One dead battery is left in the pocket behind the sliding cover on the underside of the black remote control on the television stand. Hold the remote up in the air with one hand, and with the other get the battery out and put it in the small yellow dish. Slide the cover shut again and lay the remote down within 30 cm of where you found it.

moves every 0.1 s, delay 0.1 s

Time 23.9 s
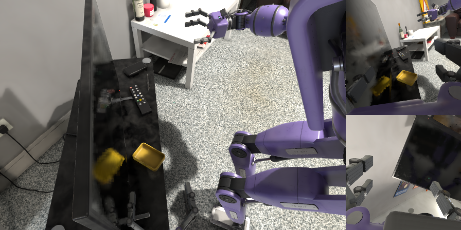C553 R522622466403507477524519405128e638586425 L494633292488507599599505511128e577592236

hold
R499501499499501498500 L507498502501501503500
R498503498497502496500 L518496505502503507500
R497504496496503494500 L527494507502504511500
R496505495495504492500 L533492509503505514500
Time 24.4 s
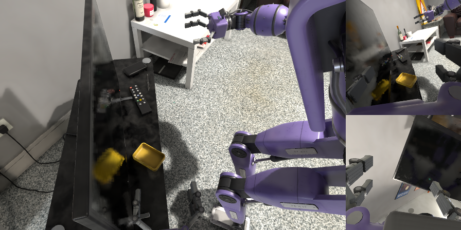C553 R522623466403509478524516404128e639585426 L497632293490505599599509509128e579592237

R495506495494505491500 L534491510503505516500
R495507495494505490500 L533491511503505517500
R495506495494505490500 L530491512504505517500
R496507495494505490500 L527492512504505517500
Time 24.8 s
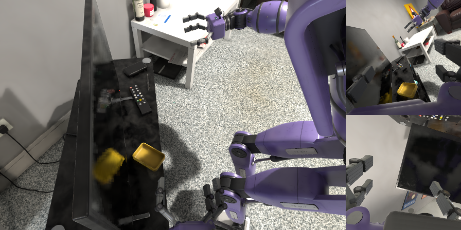C553 R519626463404522484517503402128e642581428 L514628298497499600594535503128e589590240

R495507494494505490500 L524493512503505517500
R494507494494505490500 L521493513503505517500
R495507494494505490500 L517493513503504518500
R495507494493505490500 L513494513502504518500
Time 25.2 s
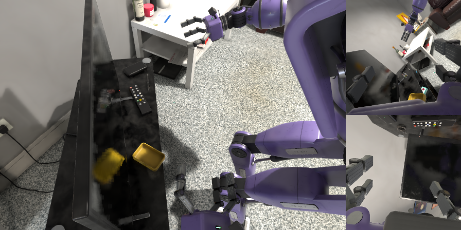C553 R517629461407535489509492401128e644573435 L524625303505494600581558500128e595590245

R495506494493505489500 L508494513502504517500
R494506494494505489500 L505494513502504517500
R494507494494505489500 L501495514502503518500
R495507494493505489500 L497496514502503518500
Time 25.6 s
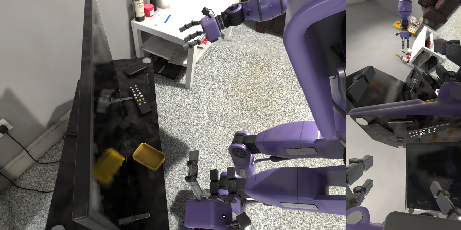C553 R515631458412546491500482402128e640561447 L527623308511493599565576498128e596591248

R495507494493505489500 L493496514501503518500
R494507494493505489500 L488496514501503518500
R494507494493505489500 L484498515501503517500e483512509
R495507494494505489500 L481498515500503516500e480513509
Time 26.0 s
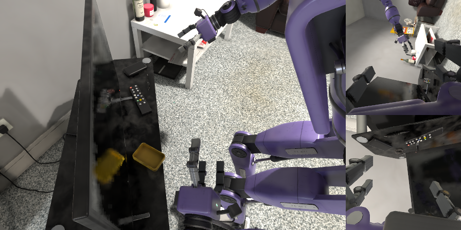C553 R512635455420560493487471405128e628546460 L523621315518495598538592498128e592595251

R496506494494505490500 L481498513500503515500
R498505496495504491500 L481499511500502513500
R499503498497502494500 L487500507500501508500
L494500503
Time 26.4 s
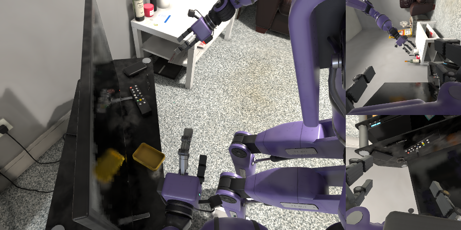C553 R510637453428570493476466409128e613534467 L515620321523499597518598497128e584600254

hold
hold
hold
R501504499e499502500 L501503499e500499490
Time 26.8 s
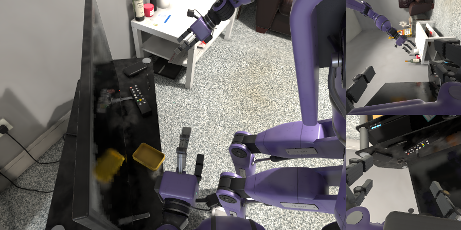C553 R510637453429570493475466409128e611533468 L515620321523499597517598497128e582601254

R502511499500500499500e499509501 L501510499e496499477
R501517499e499516501 L501516500e493503471
R499517500e499517501 L500517500e492505474
R499512501e499512501 L499513500e493503480
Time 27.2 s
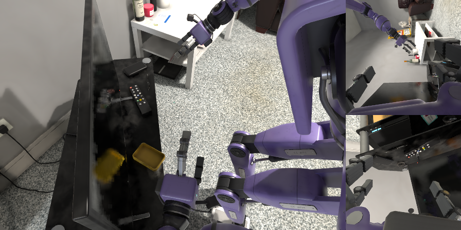C553 R511642453430571492475466409128e610536468 L515624321523499597517598497128e580601246

R499504501500500501500e499505501 Le494499485
R499500501e500501500
hold
hold
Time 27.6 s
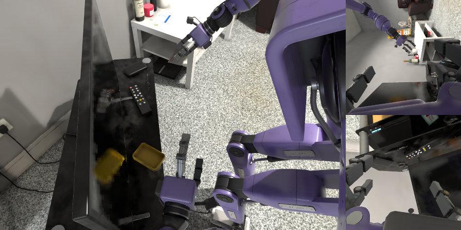C553 R510645453429570492475465409128e610539468 L515628321523499597517598497128e578601240

hold
R501502497499498499500 L500498511496501502500
R503504494497495498500 L499497523491502504500
R504505493496493497500 L498496533487503505500
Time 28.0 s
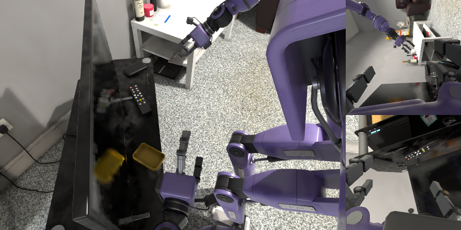C553 R510645452430571490477464409128e610539468 L515627325524503597515599493128e577601240

R506505491495492497500 L498497537485504505500
R507504490493493496500 L497498539485504505500
R509504489492494495500 L496500539485505506500
R509503489491495495500 L494502539485506507500
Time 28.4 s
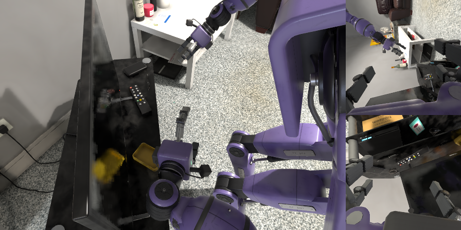C553 R513647448436573476485457411128e609539469 L514626341528526592506595471128e570603240

R510502487490496495500 L493503538485506508500
R511501486489498495500 L492505537485506508500e455514521
R512500487489499495500 L491507536486507509500e453513527
R514499486488500495500 L490509535486508509500e452511530
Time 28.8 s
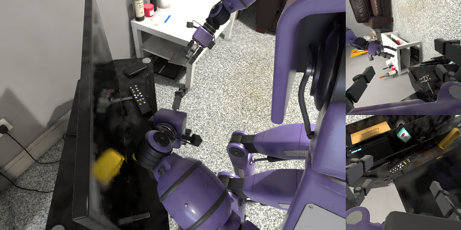C553 R518648443442572462485445418128e607539469 L511628357532549581492587451128e551608246

R514497485488502495500 L489511533487508509500
R515496485487503495500 L487513532487508510500
R516495484486504495500 L486514531488508511500
R517495484486505495500 L486515530489508511500
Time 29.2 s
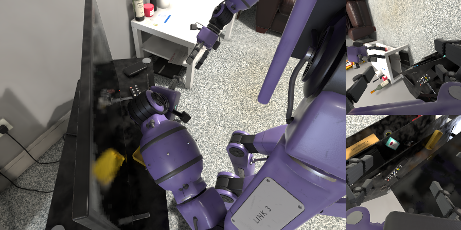C553 R523647437446569452479434428128e609538469 L507632370533566567475575439128e530612260

R518494484485505496500 L485517529489508511460
R518493484484506496500 L484519527489508512460
R518492483484507497500 L483520526490508512460
R518491483485507497500 L483520525491508512500
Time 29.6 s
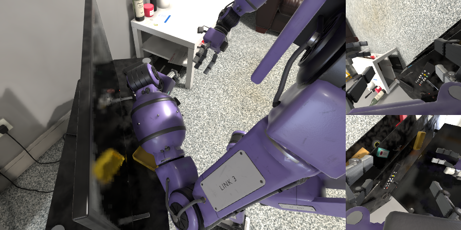C553 R532644429445559441468420450128e614538468 L499641385527583549453556431127e515611277

R519491484485507498500 L483521523491508512460
R518490485485507499500e511500497 L482522521492508512460
R516491486486507499500 L482523521493507513478
R511493490489506499500 L480525521494507514500
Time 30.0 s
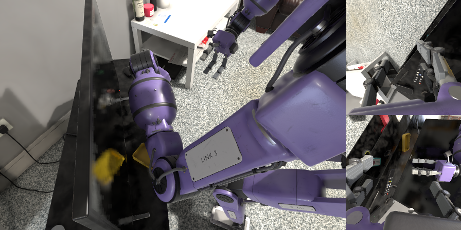C553 R539639422440547435461412473128e619538466 L492651395516592535436537433068e505607292

R508496493493504500500 L479527521495508514500
R504498497 L476529520496509514500
R502500498498500500500 L474529520497510514500
R500500499 L472528517498511513500
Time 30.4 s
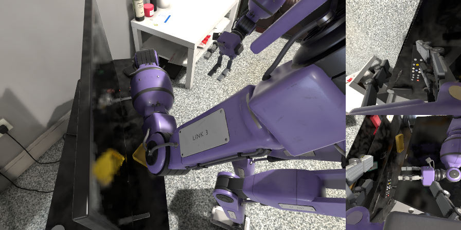C553 R542638419437541435460410482128e622539465 L483661403503596527424519439068e501604304

L472526515499511512500
L474522511500510510500
L479517508501508508500
L487510504501504505500
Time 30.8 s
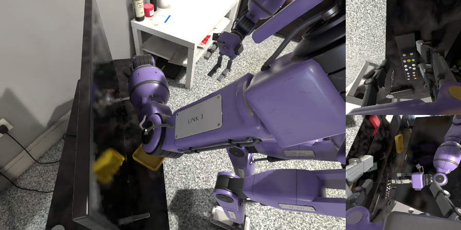C553 R542638419437541434459410484128e622539465 L470673410489596525412502453068e498600314

hold
L500500500
L501500500500500500500
L500501500
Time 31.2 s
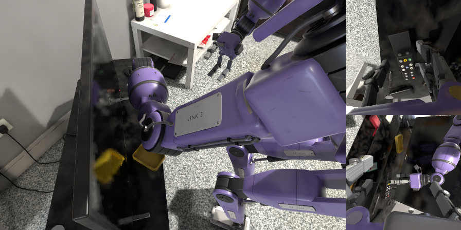C553 R542638419437541434460410483128e622539465 L468675411487596526411500455068e498599315

L500505501499500499500
L499510502498500498500
L499514503496500498500
L498517503495500498500
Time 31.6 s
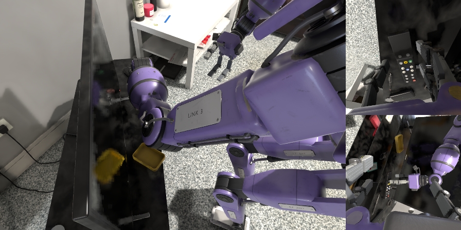C553 R542638419437541434460410483128e622539465 L468678412488596524410500455068e498598318

L498519504495500498500
L498518504495500498500
L498515503496500498500
L499511502497500498500
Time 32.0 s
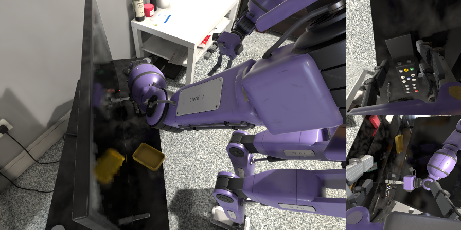C553 R542638419437541434459410483128e622539465 L467686413492598516410500456068e500595329

L499506501
L500502501
hold
L500500499500500500460
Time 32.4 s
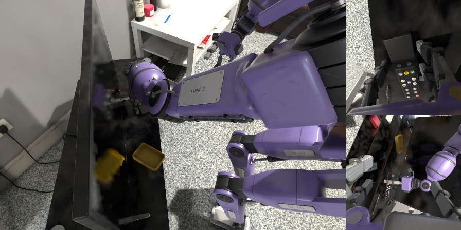C553 R542638419437541434460410483128e622539465 L467688414493599514410500456068e501592335

L500500499500500500460
L500500500500500500460
hold
L500500501500500500460
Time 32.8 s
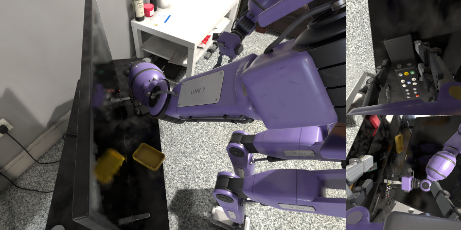C553 R542638419437541434460410483128e622539465 L467688414493599514410500456055e501592334

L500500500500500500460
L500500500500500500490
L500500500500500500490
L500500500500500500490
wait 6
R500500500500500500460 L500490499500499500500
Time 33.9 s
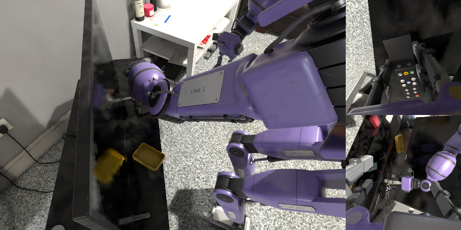C553 R542638419437541434460410483128e622539465 L467688414493599514410500456049e501592334

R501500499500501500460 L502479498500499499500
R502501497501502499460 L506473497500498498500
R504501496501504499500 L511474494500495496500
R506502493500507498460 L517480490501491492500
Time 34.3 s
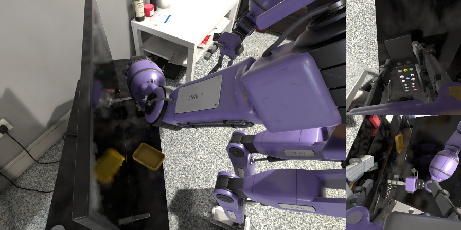C553 R543638419436541435459410484123e622539465 L468681413494599514411501454050e499594329

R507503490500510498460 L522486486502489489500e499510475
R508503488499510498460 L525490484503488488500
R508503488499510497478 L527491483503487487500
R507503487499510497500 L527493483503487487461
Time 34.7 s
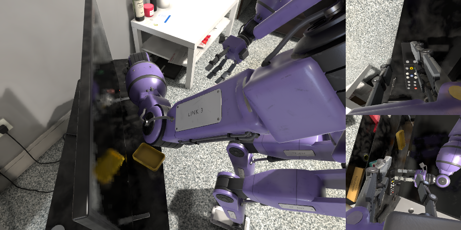C553 R546639415430543443455412489059e628539463 L477674407505598517420514441039e499599318

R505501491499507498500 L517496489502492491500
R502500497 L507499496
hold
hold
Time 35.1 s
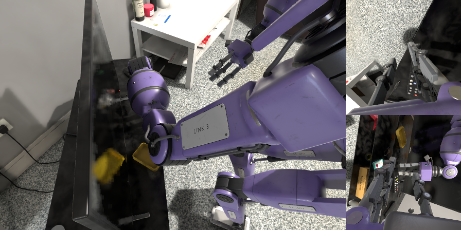C553 R548640411426545450451413495046e634540460 L484671403515597521431525433027e502603310

hold
L496501502500502503540
L491503505501505506540
L488504507502507508540
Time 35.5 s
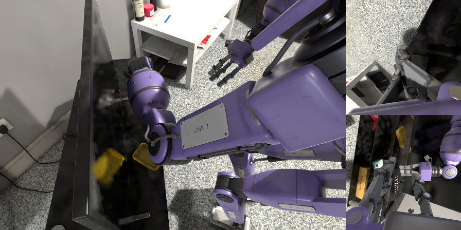C553 R548640411426544450451413495046e634541460 L483672403513597521429524433000e502603311

L486505507502508510540
L485504509502508511540
L484504509501508512540
L485505509501509511540
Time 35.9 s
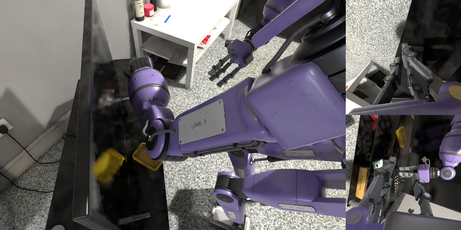C553 R548640411426544450451413495046e634540460 L478674406502597523420515443018e500601312

L486505509502509510530
L487504507502507509500
L490502506501505508500
L495501503501503505500
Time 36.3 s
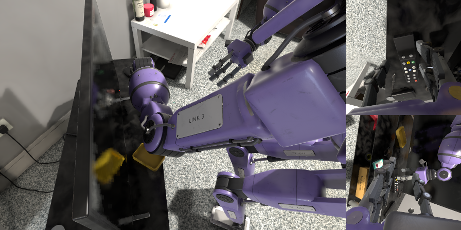C553 R548640411426544450451413495046e634540460 L471675410490596525412503453068e499600315

hold
hold
hold
L499506501498500499500
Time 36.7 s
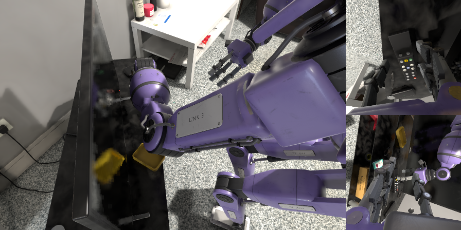C553 R548640411426544450451413495046e634540460 L470676411487596526410500456068e499600315

L498511502497499498500
L498514504496499498500
L497515503495499498500
L498516504495499497500
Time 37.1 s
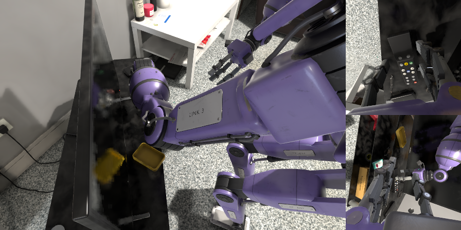C553 R548640411426544450451413495046e634540460 L470679411488597523411500455068e499598320

L497517504496499497500
L497515503496499498500
L498511502497499499500
L500505501498500500500
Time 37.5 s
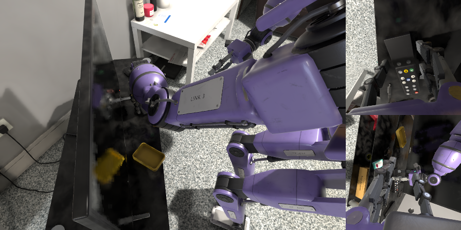C553 R548640411426545450451413495046e634540460 L468686413492598516411501454068e501594331

L500502500
L499500500500500500500
L500500500500500500460
L500500500500500500460
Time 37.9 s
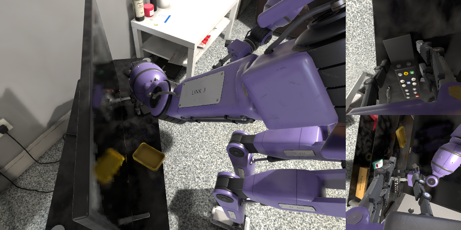C553 R548640411426544450451413495046e634540460 L468689413493599514411500454068e502593334

L500500500500500500460
hold
hold
L500500500500500500460
L500500500500500500490
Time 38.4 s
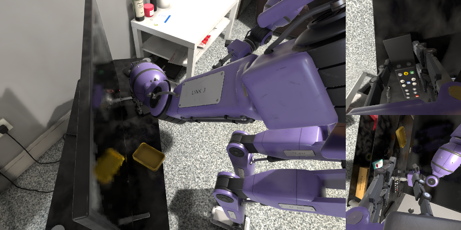C553 R548640411426544450451413495046e634541460 L468689414493599514411500454049e502593334

L500500500500500500490
L500500500500500500490
hold
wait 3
L501489500
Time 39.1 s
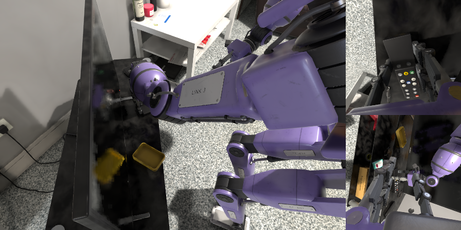C553 R548640411426544450451413495046e634540460 L468689414493599514411500454049e502593334

R500500499500501500500 L502478499500499499500
R502501497500503500500 L506473496501497497500
R504501496500504499500 L512474492501494495500
R504502494499506499500 L518479488502491492500
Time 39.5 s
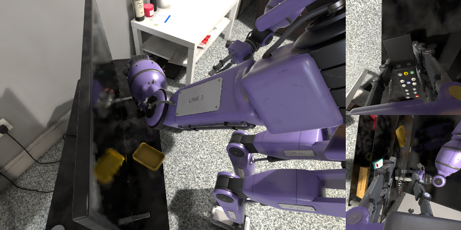C553 R548640410425545452451413497046e635541459 L470680412495599514413503451049e500595328

R505502491498508498500 L523485485502489489500e500511473
R506503489498508498500 L526490482503487487500
R506502489499508498500 L527491482503486486500
R506502488498508498500 L528493481504487486500
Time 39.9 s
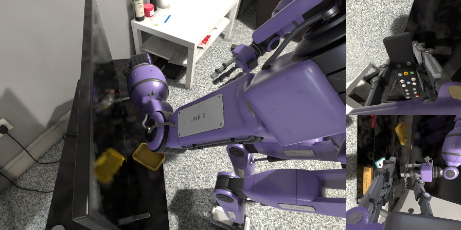C553 R550641407421546459448414504046e643544455 L480673405508598518425518437049e500600316

R506502489497508498500 L526492481504487486500
R505502488497508498500 L526492481504487486500
R505503487497507498500 L525492481505488486500
R504502487497506498500 L524493481506489486500
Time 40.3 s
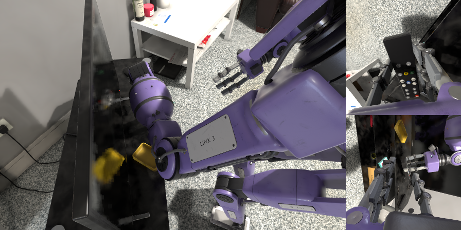C553 R552642402418547466447416513046e653549446 L490670398522594525441533426049e506607303

R503501487496506498500 L523493481506489486500
R503502487496506497500 L522493481505489486500
R503502486496505497500 L522493480506489485500
R503501485496505497500 L522493480507489485500
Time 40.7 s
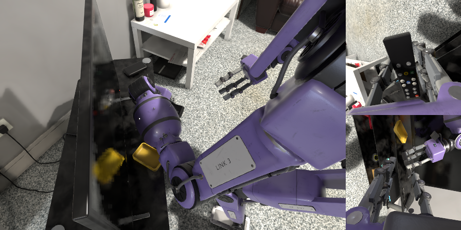C553 R554643396417548472445420523046e661554436 L501666388537584540467552421049e515612290

R502501485495504497500 L521494481507489485500
R502501485495504497500 L519493481507490486500
R501501485495503497500 L518494480507491486500
R501501484495503497500 L518494479507491485500
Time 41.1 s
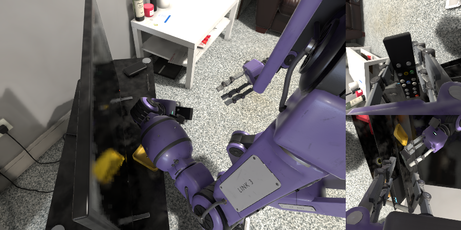C553 R555643389417550474444424533046e666558427 L510663380546570554492564424049e528616278

R500501483494502496500 L518494480507491484500
R500501483494502496500 L517494480507492485500
R500501484494501496500 L516495480507492485500
R500500483494501495500 L515495480507492484500
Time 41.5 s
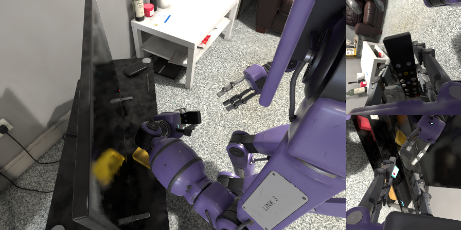C553 R555644382419552472441430541046e669561420 L517661370553552567518571432049e540616269

R498500482494500495500 L514495480508492484500
R498500482493500495500 L513495479508493484500
R498500482493500495500e501509489 L513495479507493484500
R497500482493499495500e501511487 L512496480507493484500
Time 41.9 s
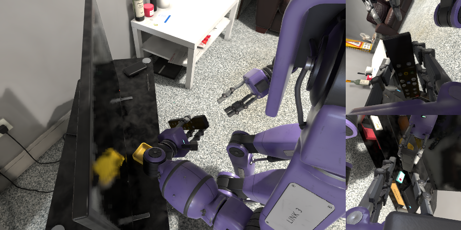C553 R554644374423555467436439548046e670565415 L523659361554531578543570443049e551615262

R496499481493498495500e499512489 L511496479507494484500
R496499481493498494500e497512491 L510496479507494483500
R496499481493498493500 L509496479507494483500
R496499481493497493500 L509497479507495483500
